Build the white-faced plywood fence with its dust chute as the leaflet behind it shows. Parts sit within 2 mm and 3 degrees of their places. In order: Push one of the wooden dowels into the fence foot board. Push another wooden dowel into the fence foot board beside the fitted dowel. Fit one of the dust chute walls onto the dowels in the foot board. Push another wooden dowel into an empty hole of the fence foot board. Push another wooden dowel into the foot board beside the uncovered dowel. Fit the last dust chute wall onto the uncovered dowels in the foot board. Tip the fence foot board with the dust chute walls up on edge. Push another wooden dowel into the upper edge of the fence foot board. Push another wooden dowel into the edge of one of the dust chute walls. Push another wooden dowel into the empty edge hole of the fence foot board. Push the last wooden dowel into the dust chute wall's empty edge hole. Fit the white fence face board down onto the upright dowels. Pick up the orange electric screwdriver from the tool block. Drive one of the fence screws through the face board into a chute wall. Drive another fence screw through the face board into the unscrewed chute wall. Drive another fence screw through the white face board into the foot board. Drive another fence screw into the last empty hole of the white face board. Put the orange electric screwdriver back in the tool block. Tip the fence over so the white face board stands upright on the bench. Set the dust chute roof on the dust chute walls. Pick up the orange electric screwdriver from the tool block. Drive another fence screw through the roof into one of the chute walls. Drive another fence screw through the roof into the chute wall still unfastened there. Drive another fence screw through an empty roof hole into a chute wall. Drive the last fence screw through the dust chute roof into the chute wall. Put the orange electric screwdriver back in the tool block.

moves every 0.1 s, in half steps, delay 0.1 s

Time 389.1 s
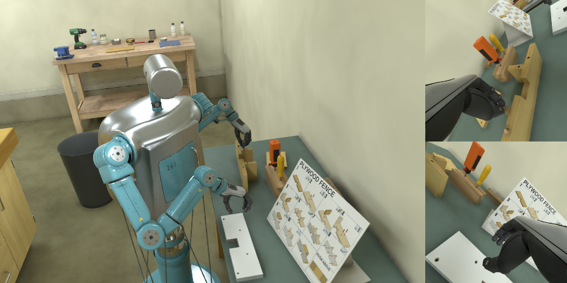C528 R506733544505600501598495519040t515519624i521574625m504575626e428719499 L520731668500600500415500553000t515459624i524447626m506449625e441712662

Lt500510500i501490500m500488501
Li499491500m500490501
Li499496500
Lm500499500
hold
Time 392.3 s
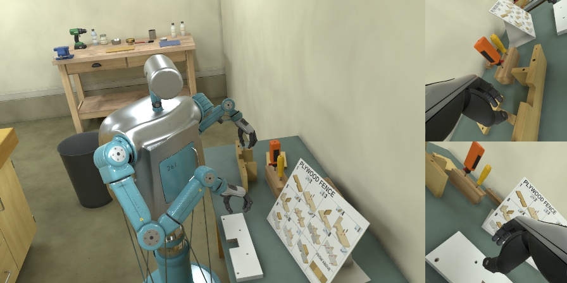C528 R506733544504600501598495519040t515519624i521574625m504575626e429720499 L525728665499600500415499553021t517472625i524436626m506436625e446712665

L560434471493508502500t498498499
L579442462492510506500e596460572
L588450454492510508500t499499499e604450566
L591462448491510510500
L597472444491508510500
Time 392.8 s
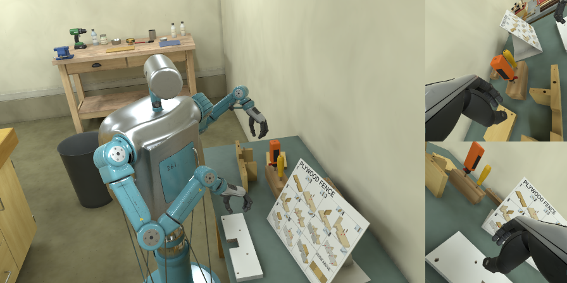C528 R506733544505600501598495519040t515519624i521574625m504575626e429719499 L540712657495600495419499559019t515470625i524436626m506436625e467703681

L598484440491508510500
L594492437493508510500
L590500431493506510500
L587506427493504510500e597462486
L584512422493504509500
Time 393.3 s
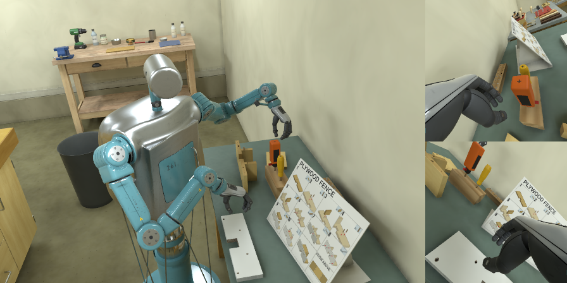C528 R506733544505600501598495519040t515519624i521574625m504575626e428719499 L565708640483598489424494565019t515470624i524436626m506436625e497692685

L578518420494504507500
L565520425496504507500
L555518430496502505500
L547516434497500503500
L540518445
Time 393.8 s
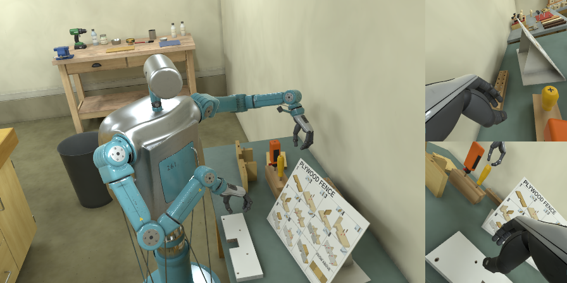C528 R506733544505600501598495519040t515519624i521574625m504575626e428719499 L583712621474596486427490568019t515470624i524436626m506436625e519677680

L536516452e537508463
L533516449498500499500e534550445
L539520436e539562426
L547526420501502498500
L551532406504502495500
